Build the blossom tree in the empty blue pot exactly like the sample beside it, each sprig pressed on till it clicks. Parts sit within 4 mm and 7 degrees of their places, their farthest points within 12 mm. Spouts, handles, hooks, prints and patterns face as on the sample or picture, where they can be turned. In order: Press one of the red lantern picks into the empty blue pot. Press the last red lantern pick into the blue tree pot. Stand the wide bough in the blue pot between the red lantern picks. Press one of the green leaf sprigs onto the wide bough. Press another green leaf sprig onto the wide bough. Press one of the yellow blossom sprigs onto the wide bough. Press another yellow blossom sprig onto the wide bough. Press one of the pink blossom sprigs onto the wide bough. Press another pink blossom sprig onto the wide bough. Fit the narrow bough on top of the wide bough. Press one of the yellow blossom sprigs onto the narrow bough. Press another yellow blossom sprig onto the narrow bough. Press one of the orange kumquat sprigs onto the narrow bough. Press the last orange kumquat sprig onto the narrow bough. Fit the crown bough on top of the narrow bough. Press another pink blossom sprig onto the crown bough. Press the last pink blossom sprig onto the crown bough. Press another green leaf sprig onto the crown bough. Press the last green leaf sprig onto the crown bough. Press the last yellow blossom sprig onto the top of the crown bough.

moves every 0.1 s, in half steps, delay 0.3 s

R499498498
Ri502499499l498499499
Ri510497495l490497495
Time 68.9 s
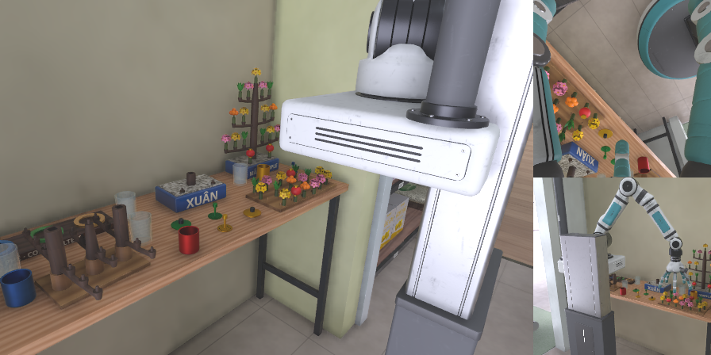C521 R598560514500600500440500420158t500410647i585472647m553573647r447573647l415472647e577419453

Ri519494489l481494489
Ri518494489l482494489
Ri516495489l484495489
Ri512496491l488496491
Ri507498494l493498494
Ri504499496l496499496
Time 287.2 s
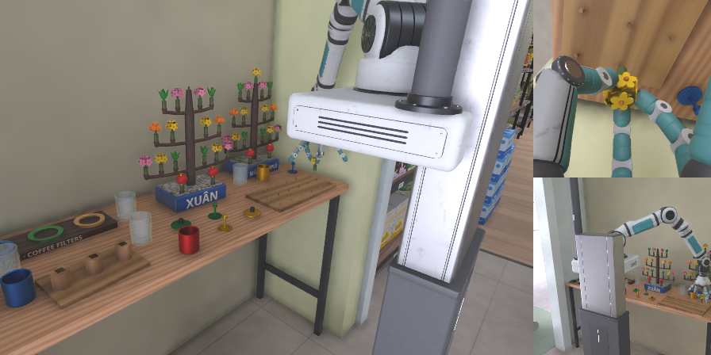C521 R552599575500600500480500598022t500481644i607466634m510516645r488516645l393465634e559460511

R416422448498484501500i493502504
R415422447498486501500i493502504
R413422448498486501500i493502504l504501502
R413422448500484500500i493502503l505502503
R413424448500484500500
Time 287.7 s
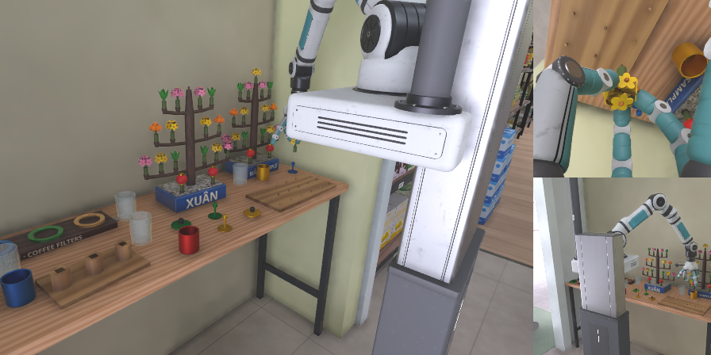C521 R529578561500600501467499594021t500482644i598469641m510515645r488516645l401468640e548440498

R411426449497484500500i496501502r516479483l505501503
R411426452498486501500
R411426452498486501500
R410426450498484501500
R409426453500484500500
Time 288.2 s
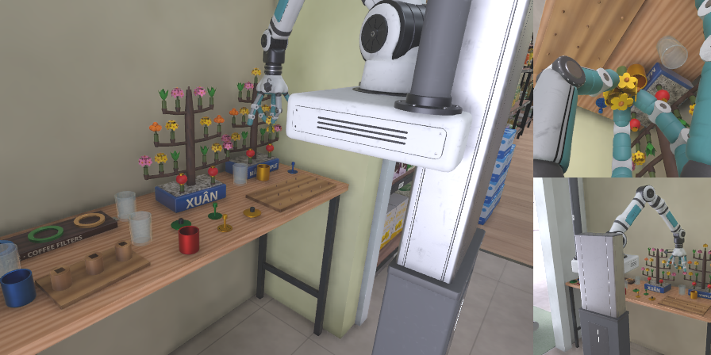C521 R505557547501600500454500589021t500482644i590471645m510515645r488516645l407470644e540427482

R409428453500484500500
R409430453498486501500
R408430454498486501500
R405432457498484501500
R403434461498484501500
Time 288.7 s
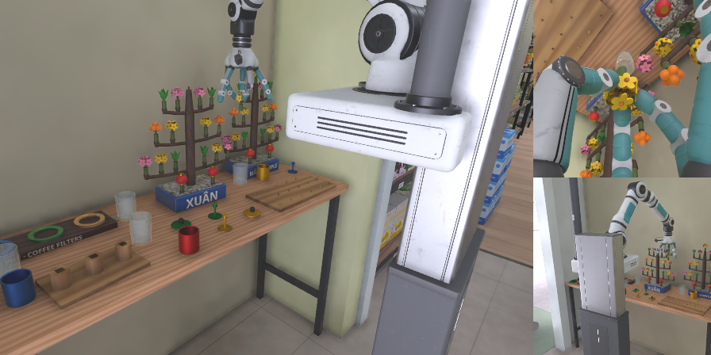C521 R482540536501600501442500582021t500482644i589471645m510515645r489516645l409470645e534420468

R405440464498486501500
R414452472500488500500
R425464484501490502500
R448480497
R468492504498498501500
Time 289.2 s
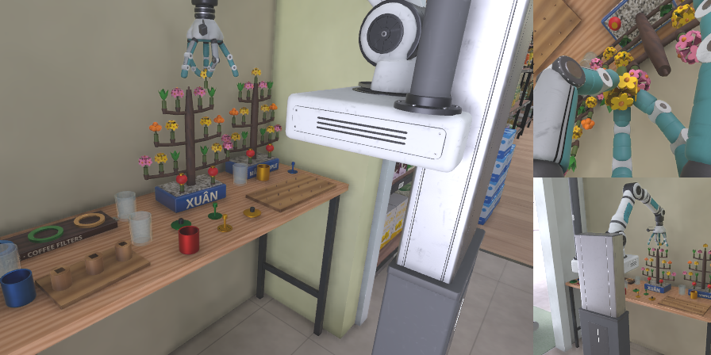C521 R453521523501600500431500572021t500482644i589471645m510515645r489516645l409470645e527421462

R486498505
hold
hold
hold
hold
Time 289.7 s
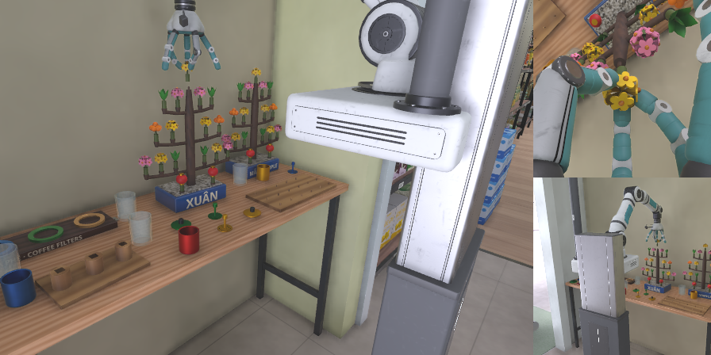C521 R442517523500600500428500570023t500481644i589471645m511516645r488516645l409470645e520425464

hold
R504500502
R505500504m485478483r516477482
R507500502
hold
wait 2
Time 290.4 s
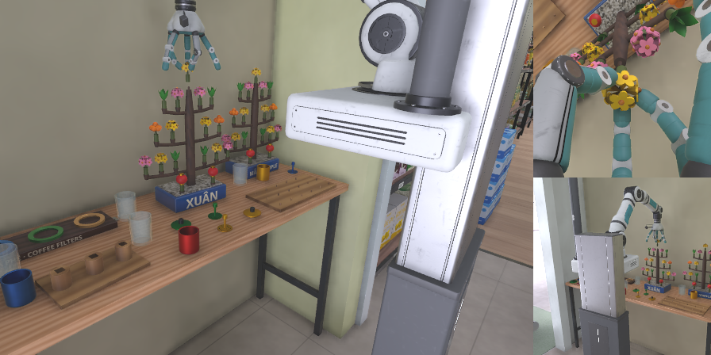C521 R442517523500600500428500570026t500480645i589471645m512517646r487517646l409470645e520425464

hold
R504502502
R504506502
R502510503
R502508503
R503508500
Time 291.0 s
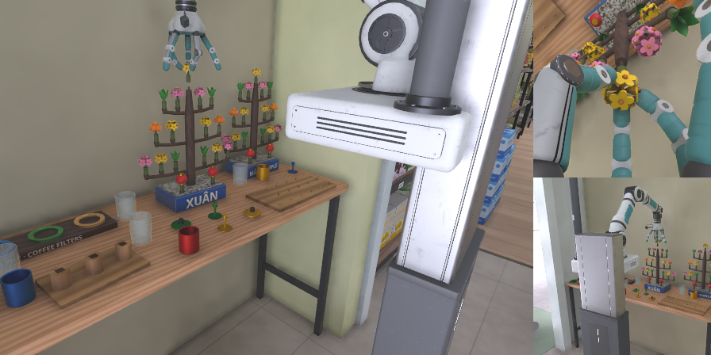C521 R443517523500600500428500570027t500478646i589471645m512517646r487517646l409470645e520425464

R504508499
R504508499
R503506500
R503508500
R503508500
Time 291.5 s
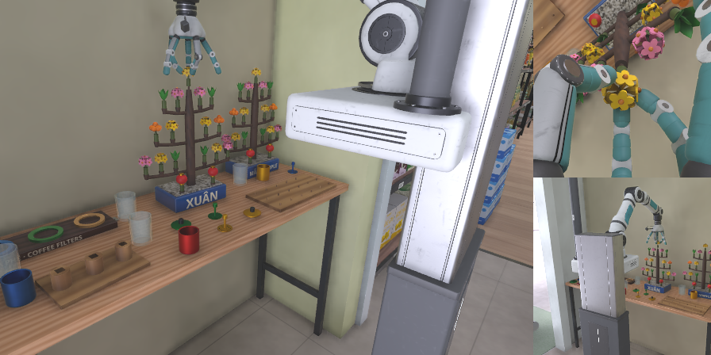C521 R443521524500600500428500570027t500478646i589471645m512517646r487517646l409470645e520426464

R504508499
R504508499
R503512500
R503514500
R503518500
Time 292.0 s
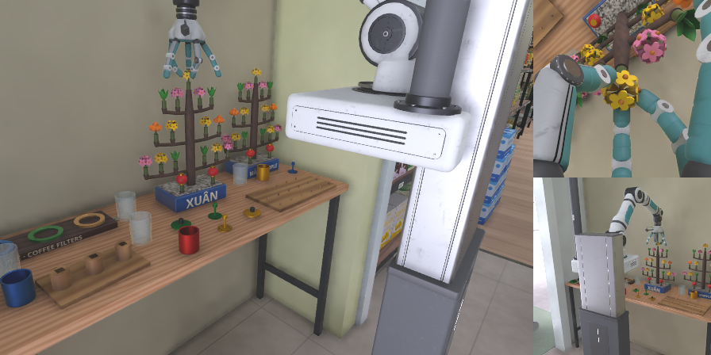C521 R443523524500600500428500570027t500478646i589471645m512517646r487517646l409470645e519427465

R504520499
R504520499t500530479
hold
hold
R504514499t500519489m490486491r511485491
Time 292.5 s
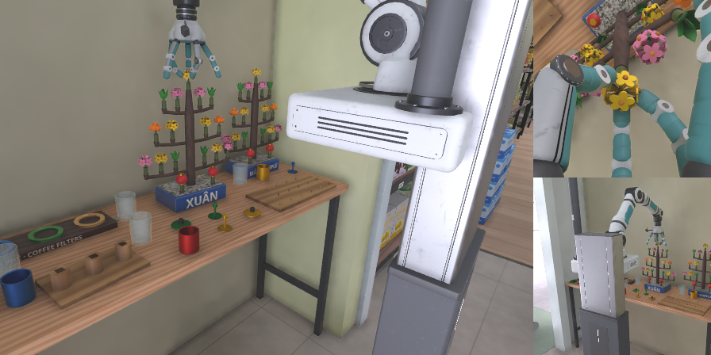C521 R443523524500600500428500570027t500478645i589471645m512517646r487517646l409470645e519427465

R504510499t500503499m498497499r502497499
R504508499t500499500m501500500r500500501
R504504499r500501500
R504502499t500500499m500501500r500501500
R504498499t500500499m500501500r500501499
R504496499t500497500m502503500r498503500
R504492499t500494501i511496494m504506500r496505500l490497494
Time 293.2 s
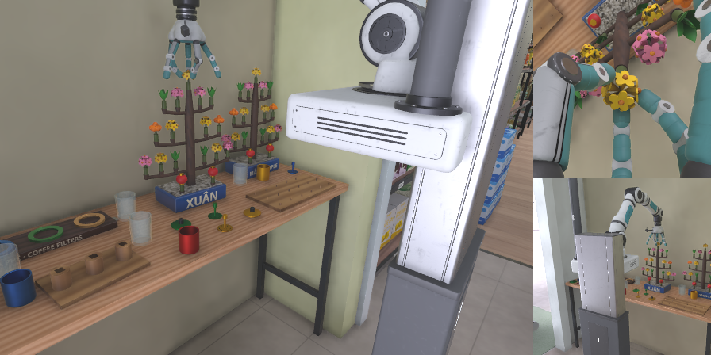C521 R443523524500600500428500570031t500476646i589471645m514518646r486519647l409470645e519427465

R503480500t500494501i513496492l485495490
R506468498501498502500t500497501i513496492m502503500r498503500l485495489
R515462486503494500500i513496491l487496490
R527464470504490502500t500498500i510497493m502502500r498502500
R543476445505482504500t500494500i509497493m504505500r496505500l494499495
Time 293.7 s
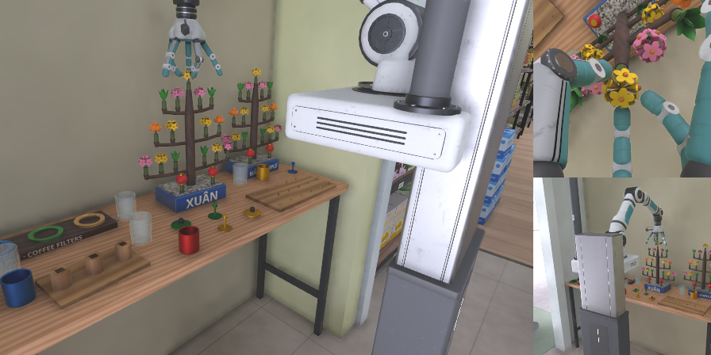C521 R443521524500600500428500570042t500471646i596469642m517523646r483523646l402468641e519426465

R561490424509474506500t500491500i505498495m506508500r495507500
R571500411512470506500t500489500m506509500r494509500l499500499
R576506408511468504500t500489500m507510500r493510500l498499498
R576512408511468504500t500489500i504499496m507510500r493510500l497499497
R574516409511468504500t500489500i504499496m507510500r493510500
